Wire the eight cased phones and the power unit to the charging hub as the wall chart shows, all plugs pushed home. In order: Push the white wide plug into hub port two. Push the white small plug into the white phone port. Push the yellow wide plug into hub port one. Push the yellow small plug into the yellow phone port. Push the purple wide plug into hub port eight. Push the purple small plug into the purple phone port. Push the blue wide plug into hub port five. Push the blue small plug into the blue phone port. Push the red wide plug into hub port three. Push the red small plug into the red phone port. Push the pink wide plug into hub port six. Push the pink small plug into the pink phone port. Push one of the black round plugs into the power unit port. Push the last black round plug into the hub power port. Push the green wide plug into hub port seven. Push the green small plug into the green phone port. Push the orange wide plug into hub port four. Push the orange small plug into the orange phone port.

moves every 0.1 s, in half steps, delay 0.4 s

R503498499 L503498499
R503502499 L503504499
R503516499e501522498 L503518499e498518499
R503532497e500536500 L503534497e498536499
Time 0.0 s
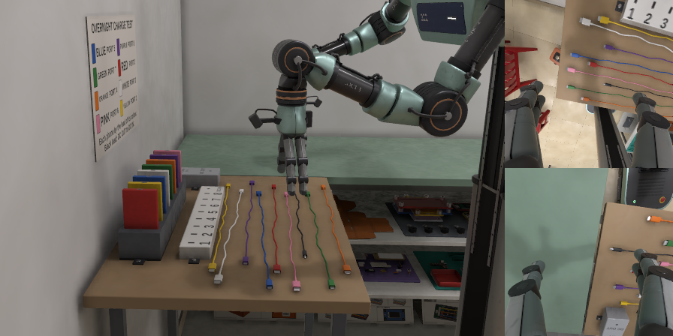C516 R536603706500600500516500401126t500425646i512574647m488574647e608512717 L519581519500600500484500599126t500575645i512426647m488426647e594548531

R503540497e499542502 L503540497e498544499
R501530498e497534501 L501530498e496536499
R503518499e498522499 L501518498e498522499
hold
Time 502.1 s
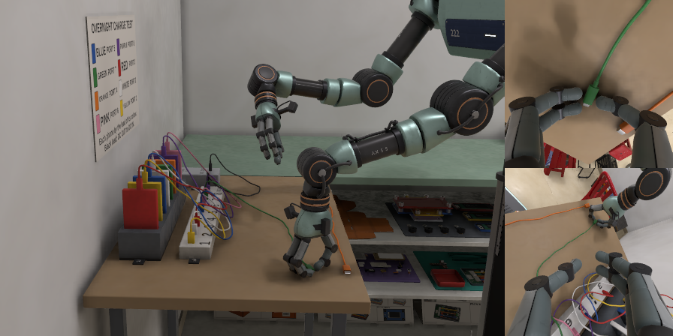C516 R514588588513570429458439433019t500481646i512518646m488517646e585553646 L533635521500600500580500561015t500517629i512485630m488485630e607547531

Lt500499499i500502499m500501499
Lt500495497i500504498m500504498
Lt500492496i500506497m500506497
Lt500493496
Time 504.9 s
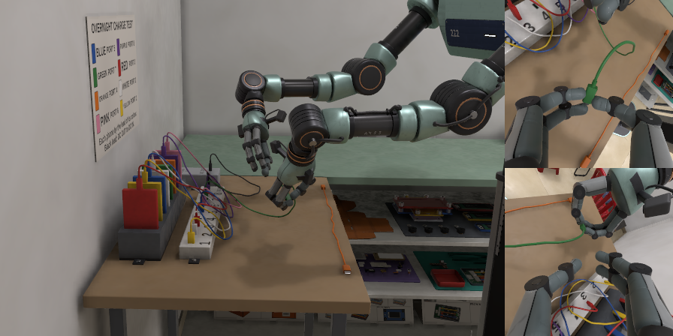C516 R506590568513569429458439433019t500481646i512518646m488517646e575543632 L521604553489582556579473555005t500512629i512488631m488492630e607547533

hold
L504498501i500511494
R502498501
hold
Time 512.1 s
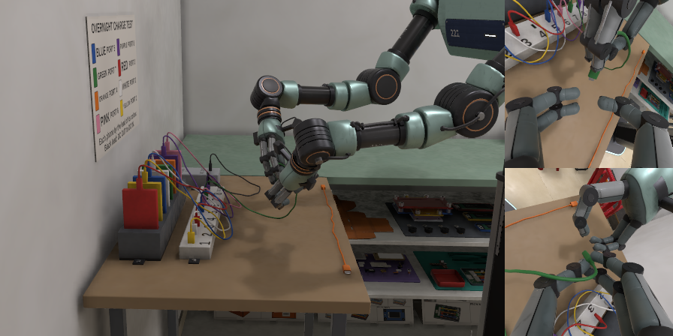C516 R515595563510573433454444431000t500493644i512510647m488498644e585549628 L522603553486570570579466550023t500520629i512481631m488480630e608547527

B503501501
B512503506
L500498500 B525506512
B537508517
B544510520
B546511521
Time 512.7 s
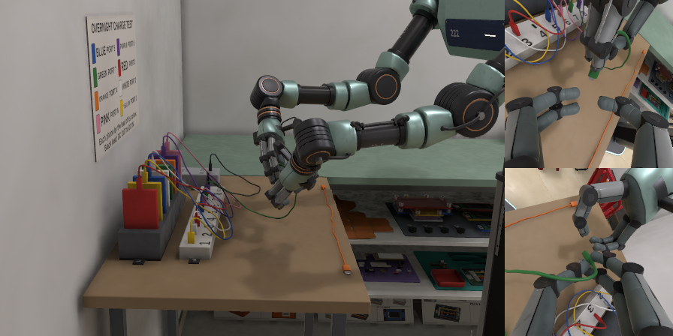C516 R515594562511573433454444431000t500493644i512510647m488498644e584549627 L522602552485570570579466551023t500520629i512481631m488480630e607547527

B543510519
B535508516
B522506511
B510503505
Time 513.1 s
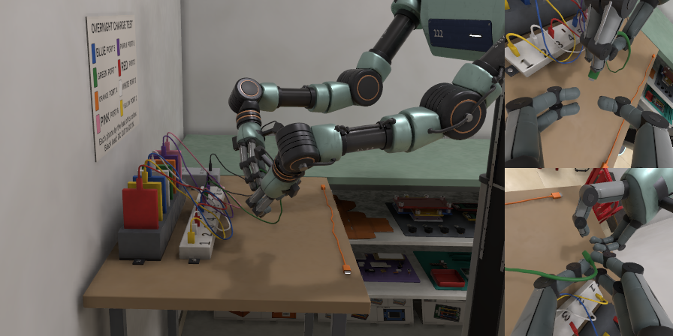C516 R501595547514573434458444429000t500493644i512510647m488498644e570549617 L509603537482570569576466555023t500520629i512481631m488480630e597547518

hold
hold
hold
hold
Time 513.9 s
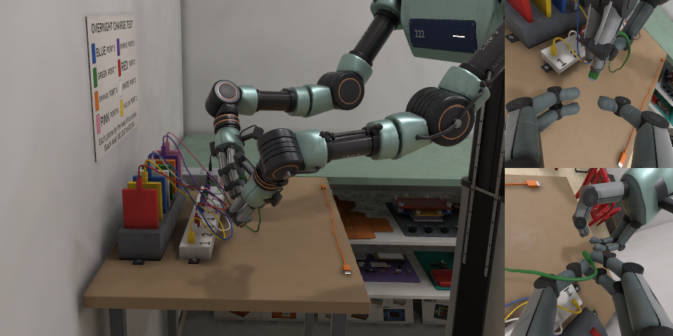C516 R493594534517573434461444427000t500493644i512510647m488498644e555550605 L500602525479570568574466558023t500520629i512481631m488480630e588548507

hold
R500496504 L504498500
R491492518504504501500 L510502491496500500500
R480486535509508505500 L520508482490502498500
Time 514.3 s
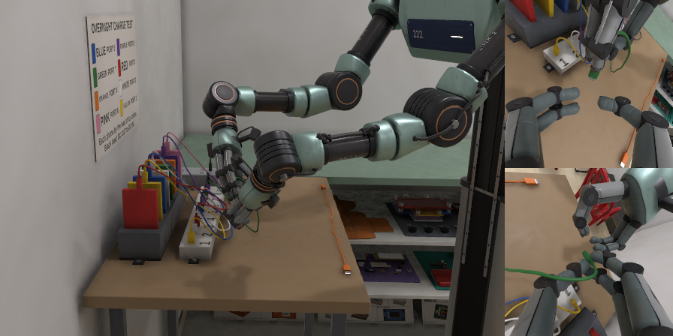C516 R492595533517574434461444427000t500493644i512510647m488498644e555549605 L499603524479570568574466558023t500520629i512481631m488480630e587547507

R469476559513510510500 L534514473484502498500
R461470577519512512500 L544516465479502498500
R457466582521516512500 L549516461477502499500
R455468581519516512500 L549514461477502498500
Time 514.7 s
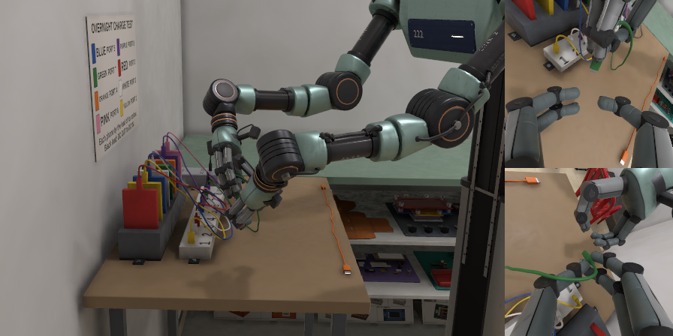C516 R490594536515575435460445427000t500493644i512510647m488498644e555550605 L501603522479572567574467559023t500520629i512481631m488480630e588548507

R453468583519516512500 L550514459477502498500
R454468581519514512500 L548510461477502498500
R454468579521514512500 L551508462478500496500
R455468581521516512500 L553504463478500496500
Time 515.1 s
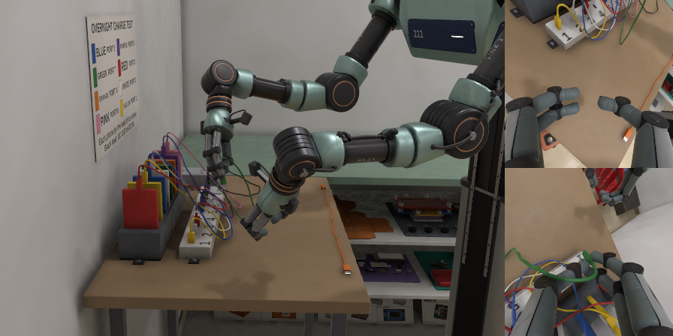C516 R481588552502584445456452424000t500493644i512510647m488498644e554551611 L510607514481581555575476562023t500520629i512481631m488480630e595553508

R455468581521516512500 L553500463478500496500
R454468581521516512500 L556496462476498495500
R450476567517512511500t500514493i500486494m500493496 L554494465478498496500
R443484553514510508500t500512494i500487494m500494497 L554494465478498496500
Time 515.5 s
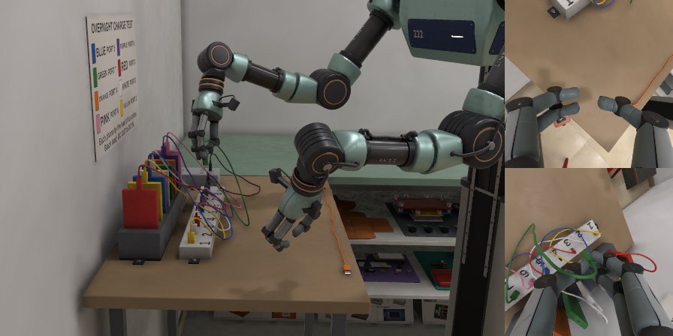C516 R470582570489590459452459423000t500493644i512510647m488498644e550550619 L520610505483590541575485565023t500520629i512481631m488480630e604558508

R435500528 L554490467478498496500
R429512511t500514493i500486494m500493496 L556486466478498496500
R430518503 L555484468479498494500
R436518499501502503500t500517491i500483493m500491495 L555482470481496495500
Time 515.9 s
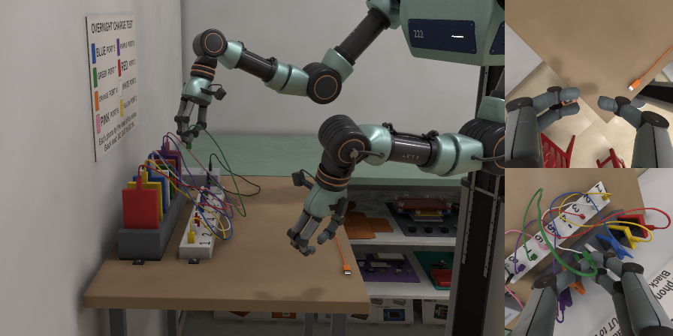C516 R459576587478594473447465423000t500493644i512510647m488498644e545547625 L532609496485596525574494568023t500520629i512481631m488480630e614562509

R462518498t500520489i500481491m500489494 L543484478484496496500
R486514499499500502500t500522486i500479489m500487492 L534488483488498498500
R500508500t500524485i500476488m500484491 L520494493
Rt500519489i500480491m500489494 L509498499498500499500
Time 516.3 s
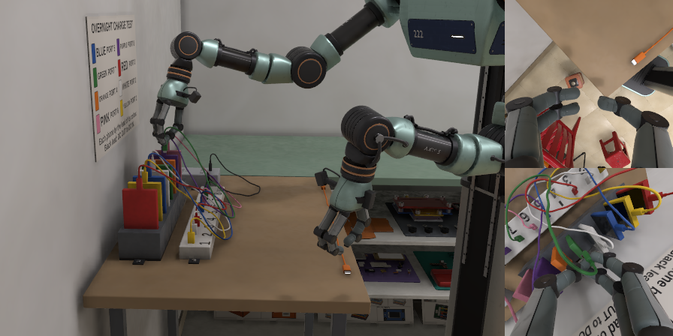C516 R444579589478594475446467423000t500493644i512510647m488498644e535537623 L543607489488599509572503569023t500520629i512481631m488480630e623564510

Rt500513493i500485493m500494496 L502498501
Rt500511495i500487495m500496498
Ri500486494
hold
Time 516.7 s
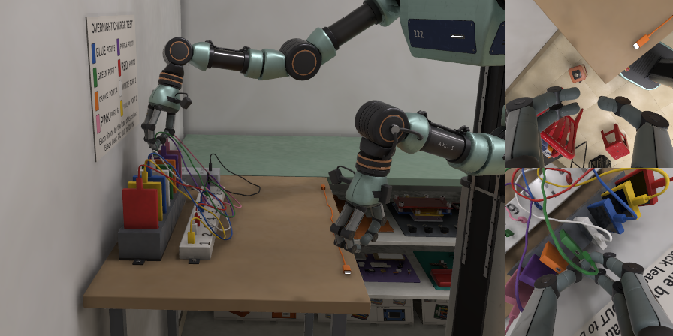C516 R440582589477594475446467423000t500494644i512510647m488496643e531531621 L549605486489599502571507570023t500520629i512481631m488480630e629565511

hold
R504498501
hold
hold
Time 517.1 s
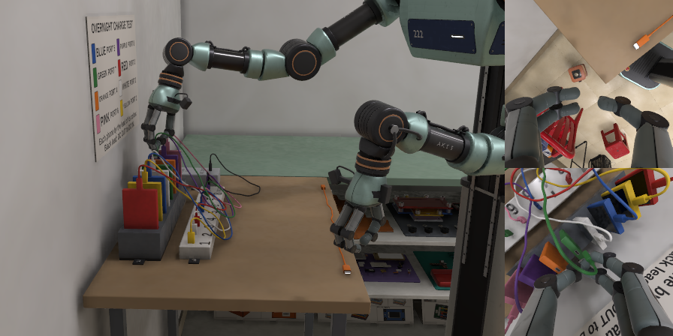C516 R440582589477594475446466423000t500493644i512510647m488498644e531532621 L549605486489599502571507570023t500520629i512481631m488480630e629565511

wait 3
R503500503
R503502508
R503504508499500502500
R503504508
R503504508
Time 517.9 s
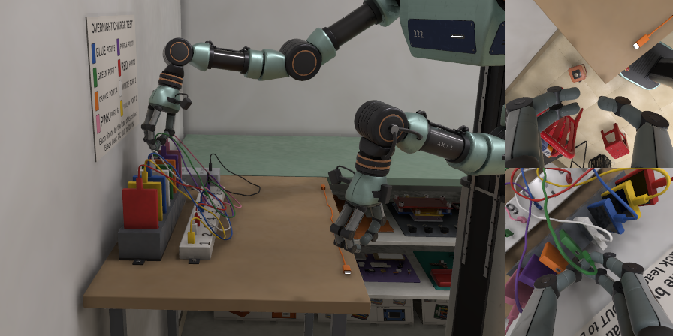C516 R440583589477594475446466423000t500493644i512510647m488498644e531532621 L549605486489599502571507570023t500520629i512481631m488480630e629565511

R503502508499500502500
R504504506
R504504506
R502506505
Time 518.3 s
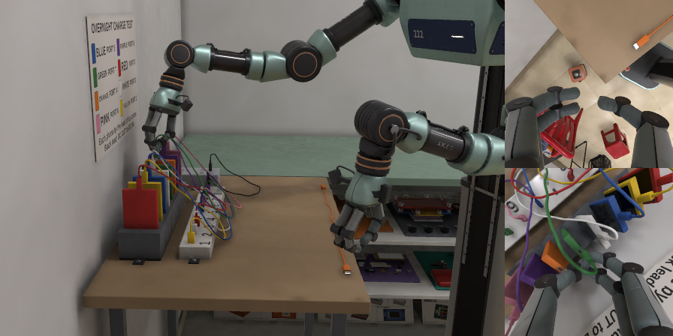C516 R440584591476594475446466423000t500493644i512510647m488498644e532533623 L549605486489599502571507570023t500520629i512481631m488480630e629565511

R503508503
R504508501
R504508501
R503506499
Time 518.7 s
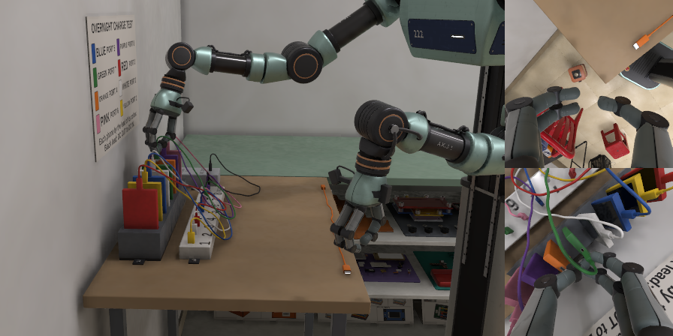C516 R440585592475594475446465423000t500493644i512510647m488498644e532534624 L549605486489599502571507570023t500520629i512481631m488480630e629565511

R504506500
R506508502t500514493i500485494m500493497
R506510502t500517491i500483492m500490495
R504510501t500520489i500480491m500488493
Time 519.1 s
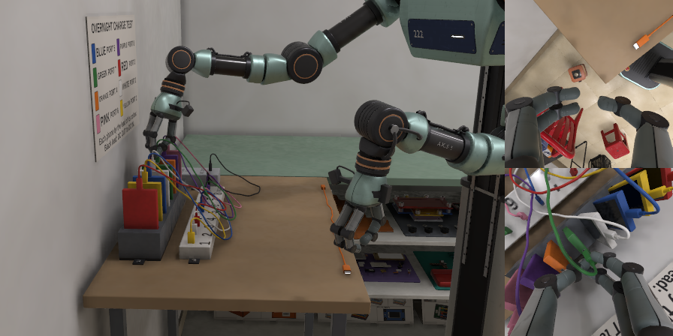C516 R440587592475594475446465423000t500493644i512510647m488498644e533534624 L549605486489599502571507570023t500520629i512481631m488480630e629565511

R504510501t500522487i500478489m500486492
R504510501t500524484i500475487m500484490
Rt500526483i500473486m500483489
R505512504
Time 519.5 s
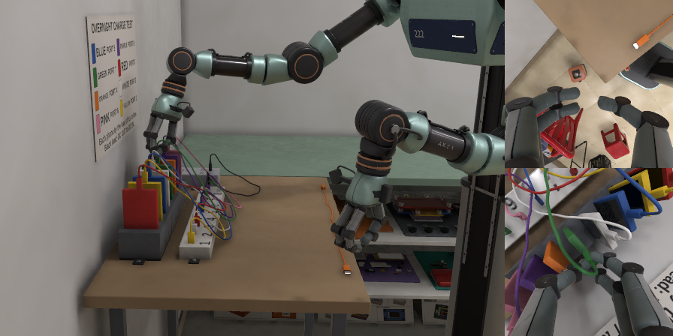C516 R440588592475593475446465423000t500494644i512511647m488497644e533534624 L549605486489599502571507570023t500520629i512481631m488480630e629565511

R505516504i500472485
R507518505
R507520505
R507522505503500499500
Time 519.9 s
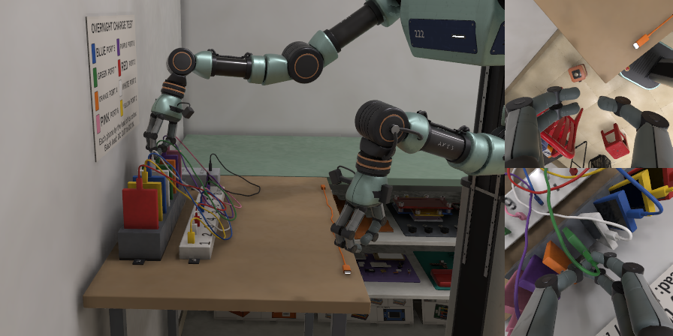C516 R440588592475593475446465423000t500495643i512511647m488496643e533534624 L549605486489599502571507570023t500520629i512481631m488480630e629565511

R507524505
R507526505
R505524504t500523485
R507524505
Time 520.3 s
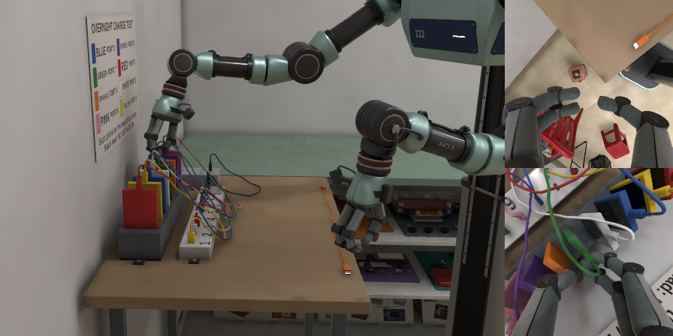C516 R440589593474593474446464424000t500496643i512511647m488496643e533534624 L550605486489599502571507570023t500520629i512481631m488480630e629565511

hold
Rt500522486i500470484
hold
R507518505
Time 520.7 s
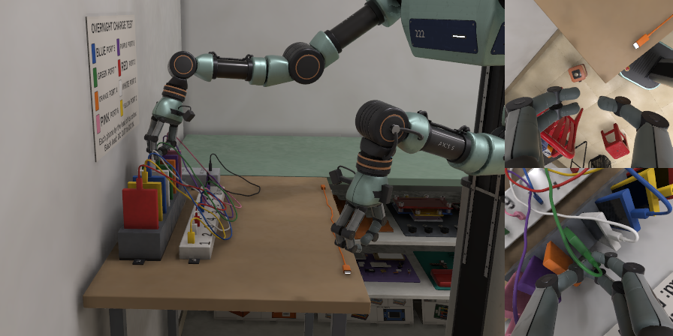C516 R440590593474593475447464423000t500497642i512512647m488496643e533534624 L549605485489599502571507570023t500520629i512481631m488480630e629565511

R505508504501500498500t500523485i500472486
R503498503500500500500
R504498501
R504498501t500518489i500478490m500488493
Rt500507497i500492498m500496498
Rt500499500i500501500m500501500
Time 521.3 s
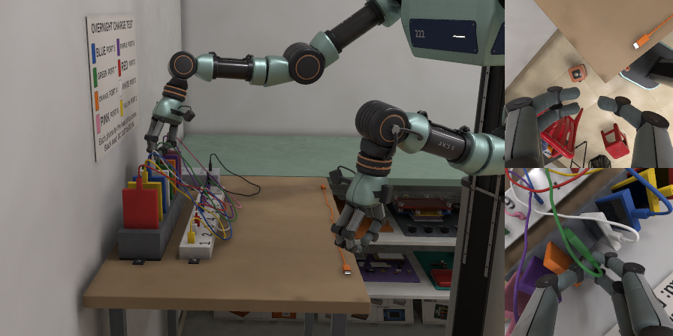C516 R440590593474593474446464424000t500497642i512512647m488496643e533535624 L549605485489599502571507570023t500520629i512481631m488480630e629565511

Rt500498500i500502500m500502500
Rt500497499i500503499m500502499
Rt500497499i500503499m500503499
R502498501499500502500t500490501i500507499m500516502
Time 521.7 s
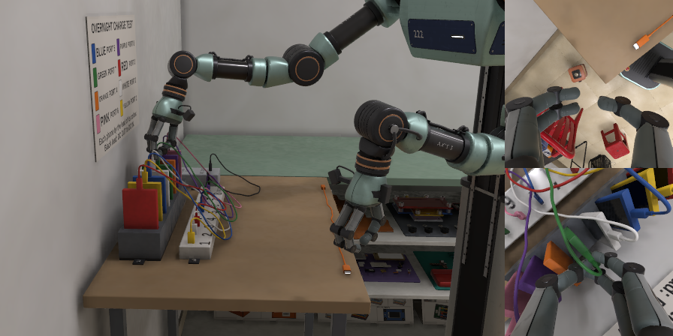C516 R440590593474593474447464424000t500496643i512512648m488497644e534535624 L549605486489599502571507570023t500520629i512481631m488480630e629565511

Rt500489502i500507499m500518503
Rt500491502i500503499m500515503
Rt500495502i500499500m500508502
Ri500497500m500504501
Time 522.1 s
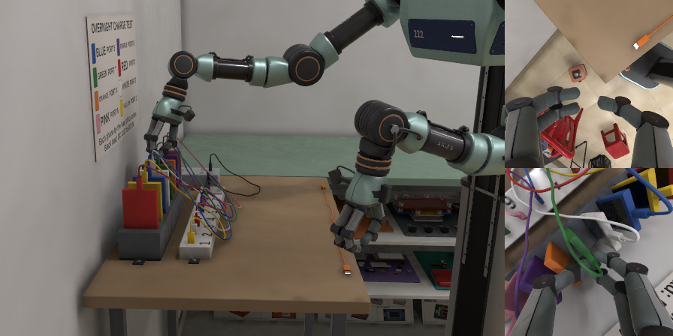C516 R440590593474593475447464423000t500493642i512516647m488499643e534535624 L549605486489599502571507570023t500520629i512481631m488480630e629565511

hold
hold
hold
hold
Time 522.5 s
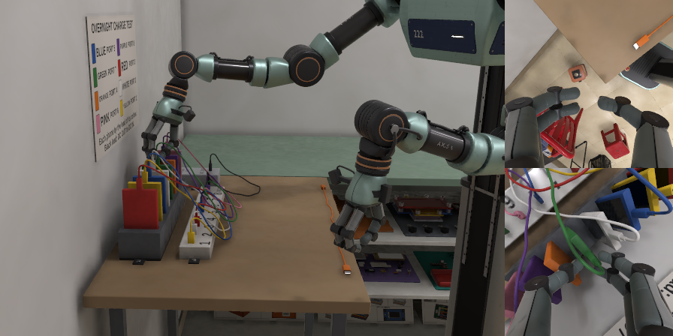C516 R440590593473593474447464424019t500483644i512521646m488516646e534536625 L549605486489599502571507570023t500520629i512481631m488480630e629565511

R504496500
hold
R507500503501500498500
R508500507
R511480511
R515454510
R523444507i500499500
R535446499498498499500
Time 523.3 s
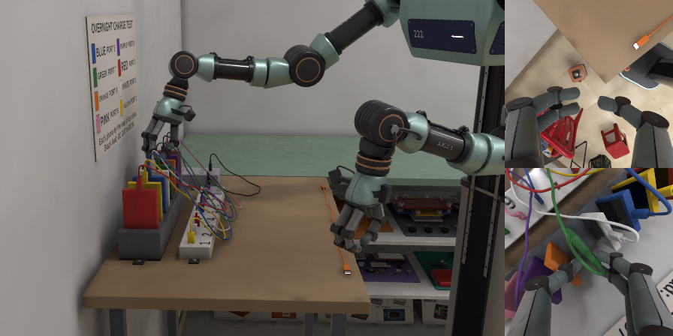C516 R441590593474593474447464423020t500481645i512519647m488518646e534536625 L549605486489599502571507570023t500520629i512481631m488480630e629565511

R555456485496496499500
R573470473494496498500
R587488465491494495500
R593504465490490494500
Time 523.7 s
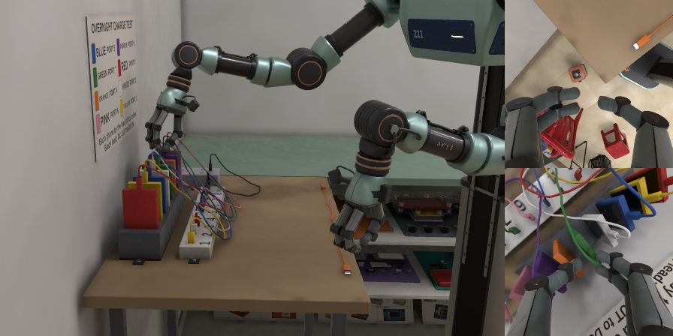C516 R443583595474593475447464423020t500481645i512519647m488518646e536539627 L549605486489599502571507570023t500520629i512481631m488480630e629565511

R595520471486488492500
R596534473485486490500
R593538476485486490500
R596540475485486490500
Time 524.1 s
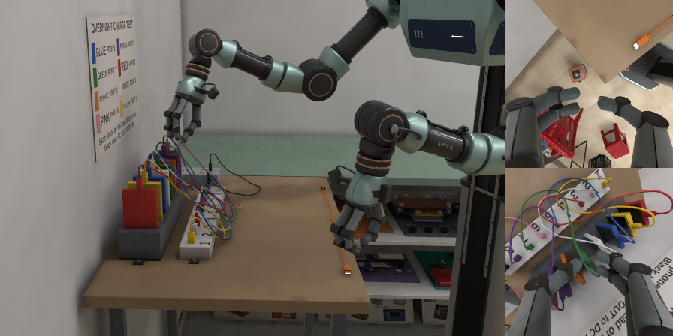C516 R458576590476592470448462423020t500481645i512518647m488518646e545547629 L549605486489599502571507570023t500520629i512481631m488480630e629565511

R596538475485486490500
R596540473485484490500
R596540475485484490500
R596538475485486490500
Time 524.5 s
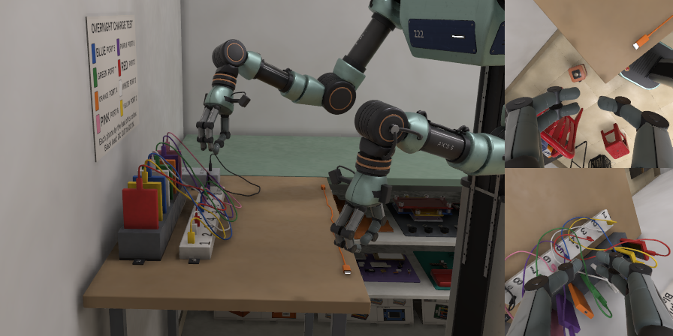C516 R478583583485590459453457423020t500481645i512518647m488518646e558556633 L549605486489599502571507570023t500520629i512481631m488480630e629565511

R593538476484486492500
R581534480486488492500
R562526483488490493500
R542516491493494495500
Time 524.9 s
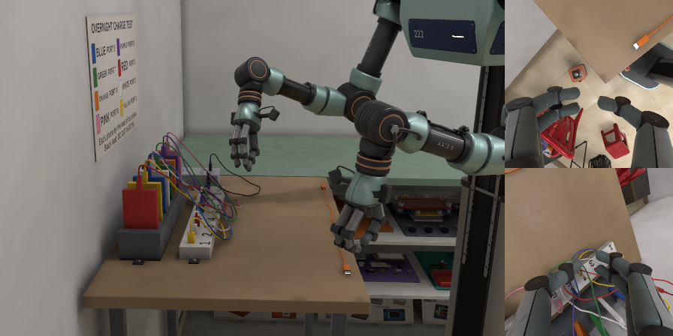C516 R499591577496585448459451423020t500481645i512518647m488518646e573562635 L549605486489599502571507570023t500520629i512481631m488480630e629565511

R521506495
R507500498498498499500
hold
R499498502500500500500
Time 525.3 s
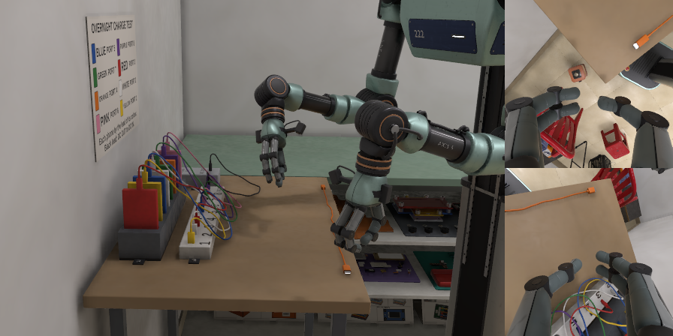C516 R516599572506579439462446425020t500481645i512518647m488518646e586565636 L549605486489599502571507570023t500520629i512481631m488480630e629565511

hold
B492496496
B479490491
B465485485
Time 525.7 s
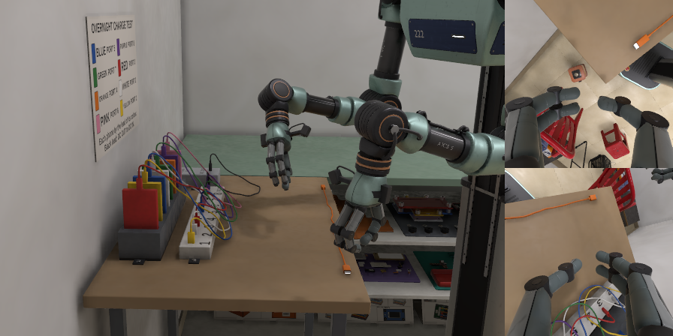C516 R519600571508578438463445425020t500481645i512518647m488518646e588565636 L549605486489599502571507570023t500520629i512481631m488480630e629565511

B455481480
B450478478
R505498504 B449477478
B456480480
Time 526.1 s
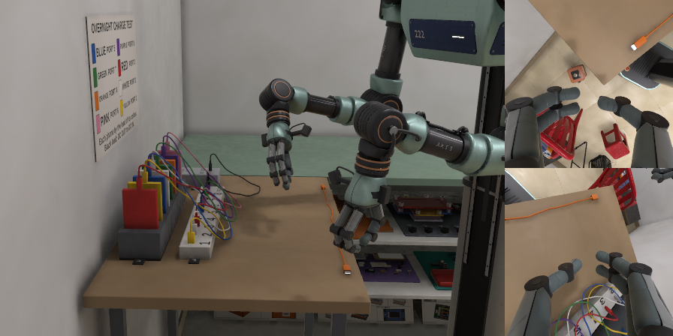C516 R520600574507579439462446425020t500481645i512518647m488518646e592565639 L550606488490599502572506569023t500520629i512481631m488480630e631565514

B466485484
B480492491
hold
R495502492
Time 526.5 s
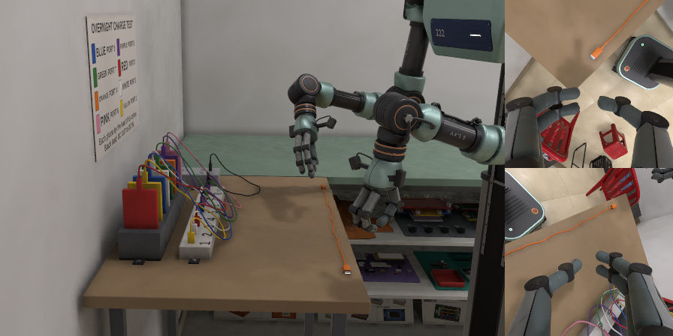C516 R539599599503578438458445428020t500481645i512518647m488518646e612565657 L563604511489599502576507564023t500520629i512481631m488480630e644565530

hold
hold
hold
hold
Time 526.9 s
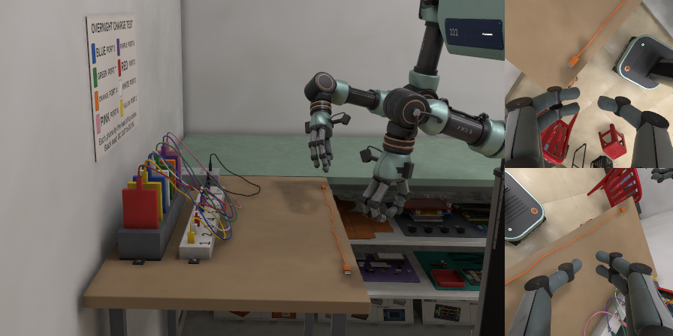C516 R548599610501578438455444430020t500481645i512518647m488518646e622565665 L569604521489599502578507562023t500520629i512481631m488480630e649565537

hold
L501500498
hold
hold
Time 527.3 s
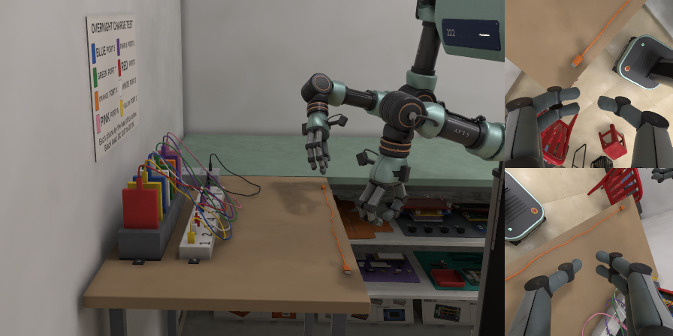C516 R546600608501578438455445430020t500481645i512518647m488518646e622565665 L567605520490599503578506562023t500520629i512481631m488480630e649565536

R487492495498498499500 L493504502498506499500
R471486491496498499500 L486512503499514497500
R452480486495496496500 L475520503498522495500
R435474479493494495500 L465528501497528492500
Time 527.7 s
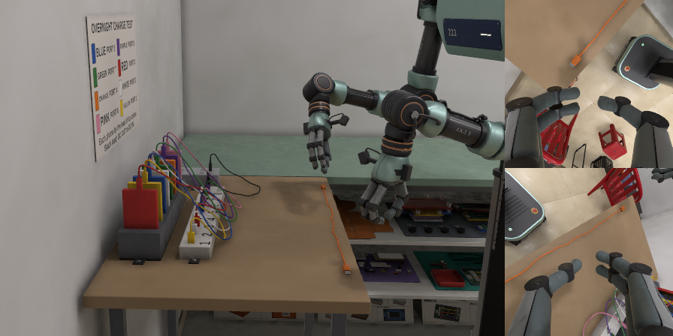C516 R546600608501578438455445430020t500481645i512518647m488518646e622565665 L567605520489599503578507562023t500520629i512481631m488480630e649565536

R428472476491494495500 L459530501497530492500
R430472477491494496500 L461532500497530492500
R430470477491494496500 L465538501496528494500
R437472480493496495500 L471542502497522497500
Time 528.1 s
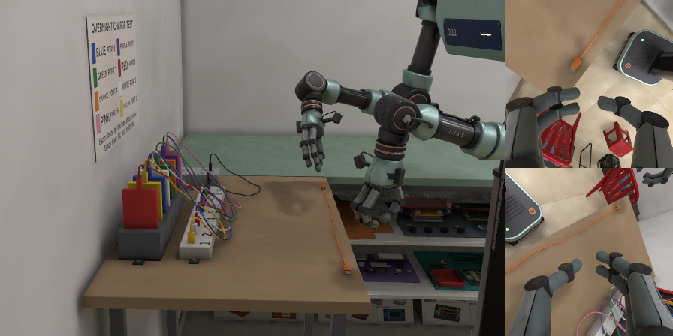C516 R540597606503577436456444430020t500481645i512518647m488518646e614564663 L564608520492600503584505554023t500520629i512481631m488480630e645565537

R449476482493496497500 L478538502499516497500
R463482485 L485532501498510499500
R483490493498500499500 L494518500
R496494499 L502504501500502500500
